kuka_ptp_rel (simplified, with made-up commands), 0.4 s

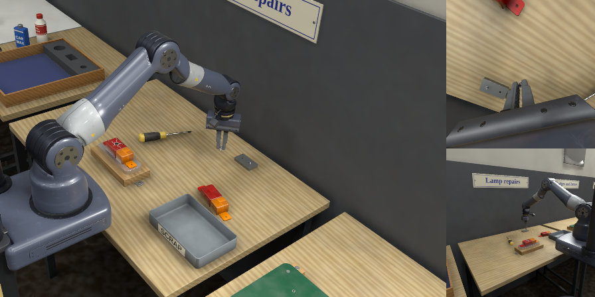R joints -3 66 54 0 60 -41, 656 30 80, 0 0 -100, -69 73 0, 8. Torso joints 589. Base. Camera -383 -1091 1136, 56 60 -57, 76 -64 8

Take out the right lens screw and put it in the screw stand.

PTP_REL {A1 2.44, A2 12.87, A3 -25.14, A4 0.08, A5 12.13, A6 32.18}
GRIP(0.0)
